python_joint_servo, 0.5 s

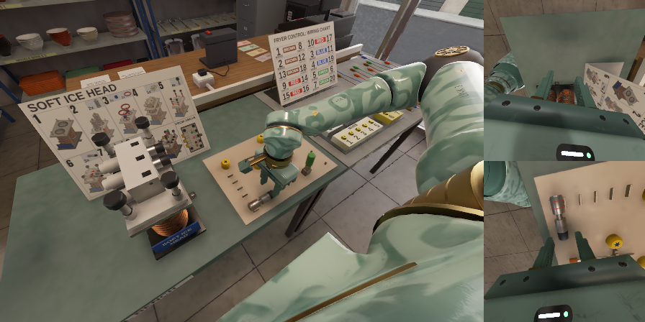R joints 103 66 -117 134 -130 85 -49, 348 -268 61, 0 2 -100, 100 6 1, 41. L joints 128 43 -113 86 -104 109 78, 538 276 271, -1 -1 -100, 96 -27 -1, 41. Torso joints 293. Base. Camera 149 -42 518, 54 -35 -76, -54 -84 0
right.servo_j([1.801, 1.160, -2.040, 2.340, -2.264, 1.476, -0.848])
right.gripper.move(0.041)
left.servo_j([2.227, 0.758, -1.965, 1.508, -1.811, 1.894, 1.368])
left.gripper.move(0.041)
torso.move(0.293)
base.move(0.000, 0.000, 0.000)

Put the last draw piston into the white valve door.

right.servo_j([1.708, 1.145, -2.064, 2.294, -2.331, 1.415, -0.769])
